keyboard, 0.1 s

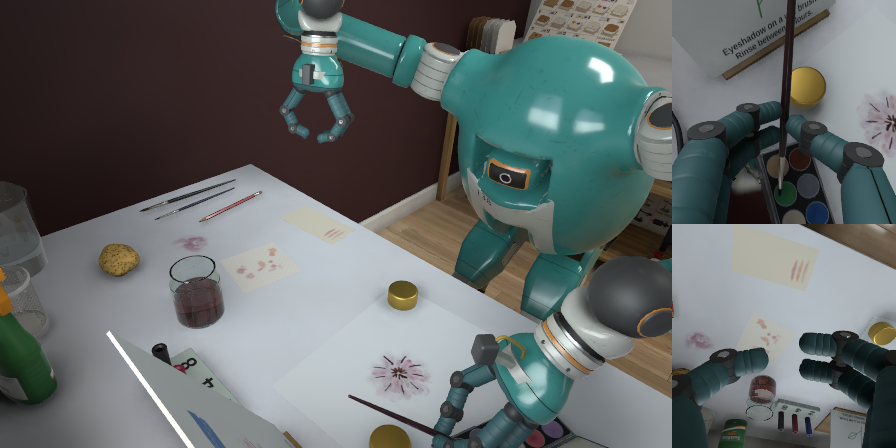R -34 326 784, -6 99 -12, 92 0 -39, 22, tips 0 -20 130, 12 19 130, -12 19 131. L 129 463 299, -59 80 -5, -9 0 100, 1, tips 0 10 145, 12 -9 146, -12 -9 146. Base. Camera 536, 1 54 84, 100 -1 0

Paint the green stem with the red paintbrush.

L> a1 w5 x1
